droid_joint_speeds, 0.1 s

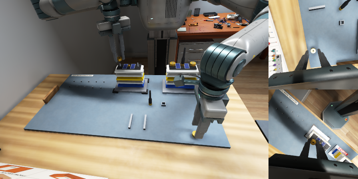R joints 91 46 -81 128 96 -97 -129, 473 -203 1044, 1 0 -100, -52 86 -1, 24. L joints 84 18 -91 64 86 -85 -44, 748 121 916, 0 0 -100, -100 0 0, 40. Torso joints 734. Base. Camera 1049 -15 1344, -75 -17 -64, -15 98 -9

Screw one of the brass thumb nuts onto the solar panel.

[0.00, 0.01, 0.00, 0.01, 0.00, 0.00, 0.00, 0.88, 0.00, 0.00, 0.00, 0.01, 0.00, 0.00, 0.01, 0.69, 0.000, 0.000, 0.000, 0.00]
